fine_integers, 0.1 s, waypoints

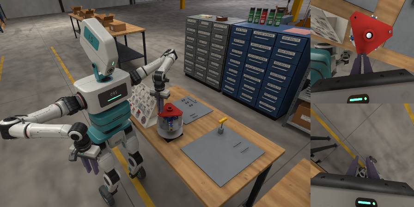R 399 -329 1028, 0 0 -100, -86 -50 0, 30. L 309 240 1044, 0 0 -100, 96 29 0, 9. Base. Camera 1042 -475 1789, -61 56 -56, 70 72 -5
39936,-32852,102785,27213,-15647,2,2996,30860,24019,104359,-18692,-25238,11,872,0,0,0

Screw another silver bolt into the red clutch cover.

39950,-32833,102806,27213,-15645,6,2996,30717,24040,104061,-18692,-25235,10,43,-27,-3,-4
